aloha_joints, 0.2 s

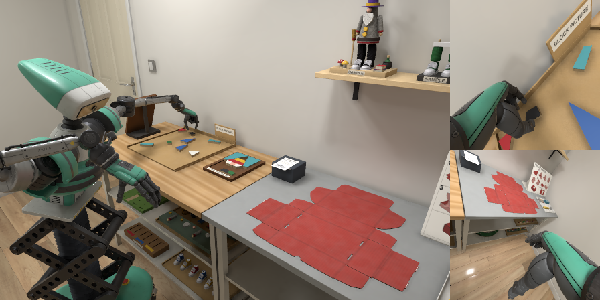R joints 47 116 -11 138 99 -62 44, 402 -288 227, 0 0 -100, 100 0 0, 96, tips 15 -12 123, 21 106 124, 4 106 125, -13 107 122, -28 104 102. L joints 63 95 -63 45 112 -49 -20, 359 830 64, -2 0 -100, -83 -56 1, 23, tips 15 -20 124, 15 -74 125, 7 -43 74, -10 -40 66, -22 -39 59. Torso joints 174. Base. Camera 734 -1083 725, -8 92 -39, 100 7 -3
[1.105, 1.656, -1.108, 0.788, 1.956, -0.849, -0.354, 0.24, 0.015, -0.020, 0.124, 0.015, -0.074, 0.125, 0.007, -0.043, 0.074, -0.010, -0.040, 0.066, -0.022, -0.039, 0.059, 0.820, 2.033, -0.198, 2.413, 1.726, -1.074, 0.765, 1.00, 0.015, -0.012, 0.123, 0.021, 0.106, 0.124, 0.004, 0.106, 0.125, -0.013, 0.107, 0.122, -0.028, 0.104, 0.102, 0.174, 0.000, 0.000, 0.000]

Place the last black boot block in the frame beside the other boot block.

[1.105, 1.656, -1.102, 0.798, 1.939, -0.850, -0.340, 0.24, 0.015, -0.021, 0.124, 0.015, -0.074, 0.125, 0.006, -0.043, 0.074, -0.010, -0.040, 0.066, -0.021, -0.040, 0.059, 0.809, 2.028, -0.198, 2.403, 1.721, -1.072, 0.760, 1.00, 0.015, -0.012, 0.123, 0.021, 0.106, 0.124, 0.004, 0.106, 0.125, -0.013, 0.107, 0.122, -0.028, 0.104, 0.102, 0.174, -0.014, 0.011, -0.003]
